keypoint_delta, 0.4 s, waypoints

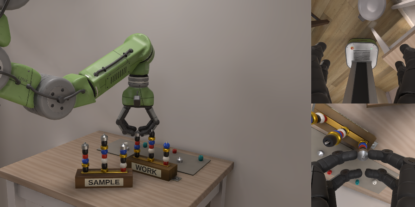R -46 333 990, 0 100 -1, -100 0 -4, 14, tips 18 -16 131, 18 15 131, -18 10 129, -18 -10 129. L -562 266 1033, 0 100 0, 98 0 18, 126, tips 18 74 147, 18 -74 147, -18 -74 147, -18 74 147. Base. Camera 1253, 1 23 97, 100 -3 0

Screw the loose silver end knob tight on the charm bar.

R501500500507499496498500505t500499500i500501500m500500499r500500499 L500500500 B500500500
